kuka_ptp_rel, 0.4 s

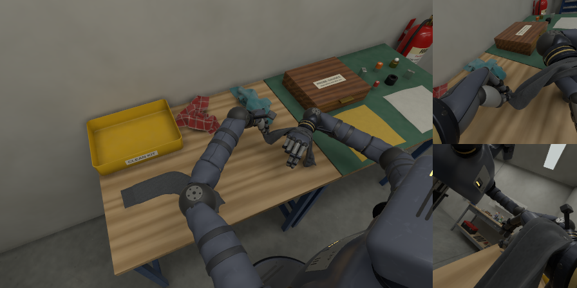R joints 27 52 -29 92 147 -92 -85, 387 -192 131, -29 75 -60, -22 56 80, 10, tips 15 35 124, 23 59 125, 6 59 125, -10 40 66, -22 39 60. L joints 83 -4 -87 57 99 -46 12, 561 -226 119, -30 -30 -91, -64 76 -3, 0, tips 14 -39 125, 23 -49 125, 4 -42 122, -10 -43 56, -22 -42 51. Torso joints 652. Base. Camera 163 277 875, 49 -33 -81, -58 -82 -1

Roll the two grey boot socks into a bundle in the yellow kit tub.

R: PTP_REL {A1 0.06, A2 0.75, A3 0.74, A4 1.34, A5 0.75, A6 0.44, A7 1.18}
L: PTP_REL {A1 0.67, A2 0.32, A3 0.08, A4 1.16, A5 -0.32, A6 -0.25, A7 1.29}
